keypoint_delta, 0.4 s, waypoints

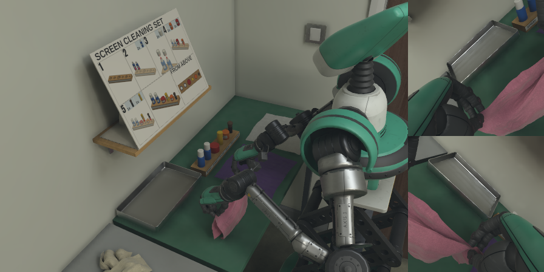R 90 896 1025, 1 100 0, -93 1 38, 0, tips 17 44 121, 24 59 124, 6 57 124, -10 43 56, -22 42 51. L -8 900 859, 1 100 0, 80 -1 -61, 0, tips 16 -45 121, 23 -58 125, 6 -55 124, -10 -43 56, -22 -42 51. Base. Camera 1029, -3 57 82, 100 5 0

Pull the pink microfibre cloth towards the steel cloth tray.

R405570556501500499501500499t500512495i499493498m500493496r500500500l500500500 L406568557500499499500499499t501489495i499510497m500506497r501500500l501501500 B500500500
